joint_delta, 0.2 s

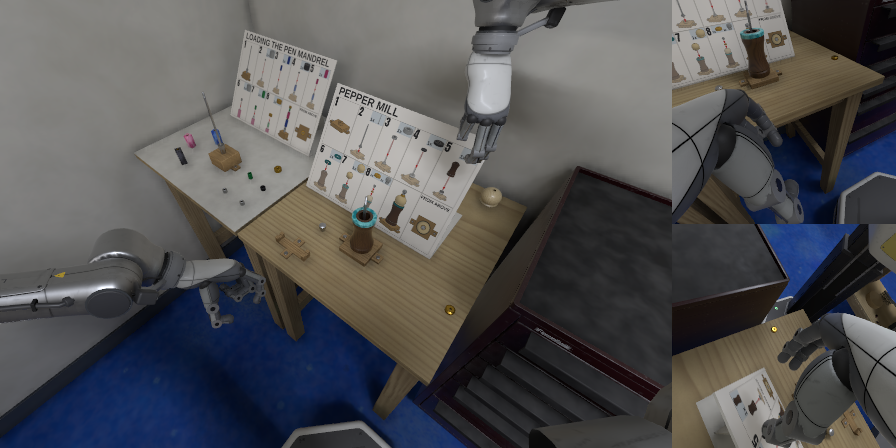R joints 108 67 -115 80 -51 90 36, 598 -324 296, 30 -10 -95, -92 22 -31, 69, tips 12 9 134, 26 94 136, 7 94 135, -11 43 71. L joints 47 74 -78 136 77 -28 21, 400 145 63, -39 -28 -88, -59 81 0, 27, tips 15 -21 122, 17 -81 123, 7 -47 80, -11 -43 71. Torso joints 729. Base. Camera 132 -8 624, 64 -7 -76, -11 -99 0

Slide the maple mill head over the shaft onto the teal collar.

R508527506512453514411501t500500500i500500500m500500500r500500500 L500500500500500500500501t500501500i500500500m500500500r500500500 B500500500
